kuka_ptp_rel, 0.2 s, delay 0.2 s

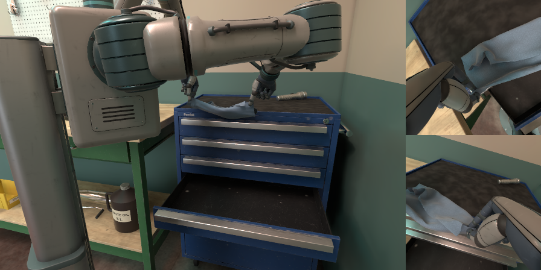R joints 97 23 81 84 -62 -49 38, 560 121 446, -26 32 -91, 77 63 0, 0, tips 15 42 121, 17 57 121, 7 32 69, -8 28 64, -17 31 56. L joints 158 -15 -32 124 48 -48 5, 398 327 445, -35 -34 -87, -64 -59 49, 0, tips 16 -44 120, 17 -58 122, 7 -33 70, -8 -29 64, -17 -31 56. Torso joints 833. Camera -15 -597 606, 43 85 -30, 89 -46 -2

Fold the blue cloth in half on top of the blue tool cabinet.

R: PTP_REL {A1 0.11, A2 0.24, A3 -0.04, A4 0.33, A5 -0.03, A6 0.04, A7 0.10}
R: SET_thumb({thumb_x -0.3, thumb_y -2.4, thumb_z 1.5})
R: SET_index({index_x -0.9, index_y 2.4, index_z 1.5})
L: PTP_REL {A1 0.11, A2 -0.11, A3 0.05, A4 0.11, A5 0.01, A6 -0.01, A7 0.03}
